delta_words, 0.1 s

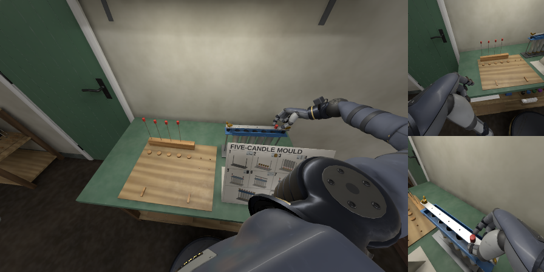R 366 462 502, -56 81 -18, -28 1 96, 10, tips 15 29 124, 15 65 125, 6 44 68, -10 40 61, -21 39 55. L -480 360 13, 49 87 4, 9 0 -100, 72, tips 15 12 123, 16 -105 124, 6 -43 74, -10 -40 66, -22 -39 60. Base. Head -35 47. Camera 693, 0 73 68, 100 0 0

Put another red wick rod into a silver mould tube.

R up 8 close 1t500500500i500500500m500500502r500500502l500500501 L right 0 close 1t500500500i500500500m500500500r500500500l500500500 B500500500
